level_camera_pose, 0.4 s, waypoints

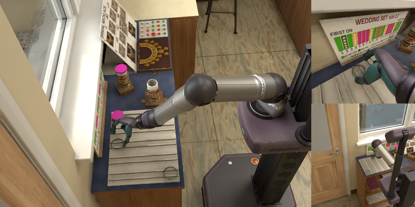R -243 1236 796, -47 82 -33, -65 -7 76, 69, tips 15 5 125, 23 89 125, 6 89 125, -10 40 66, -22 39 59. Base. Camera 1297, -5 78 62, 100 6 0
R439809449453582467435493576069t500500500i500500500m500500500r500500500l500500500 B500500500

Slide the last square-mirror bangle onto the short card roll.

R436815447453582467434493575069m500501500
